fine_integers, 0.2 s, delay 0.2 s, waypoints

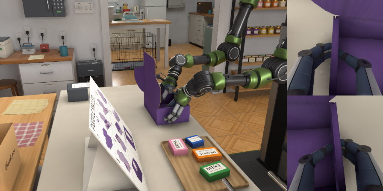R 677 -75 29, 59 -10 -80, 0 -99 12, 4, tips 0 -11 144, 12 10 144, -12 9 144. L 687 152 33, 59 0 -81, -1 -100 0, 4, tips 0 7 140, 12 -14 146, -12 -13 146. Base. Camera 1018 1158 545, -20 -91 -36, -98 22 -1
67686,-7525,2912,28762,497,9358,356,0,-1138,14351,1151,975,14386,-1152,880,14367,68693,15204,3342,29876,-164,9683,361,0,735,14039,1152,-1375,14590,-1151,-1297,14557,0,0,0

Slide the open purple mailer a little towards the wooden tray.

67662,-7490,2727,28741,532,9335,0,0,-1250,14356,1151,1076,14385,-1152,968,14357,69074,15123,2852,29828,-152,9680,0,0,809,14020,1151,-1488,14596,-1151,-1430,14562,65,6,-2
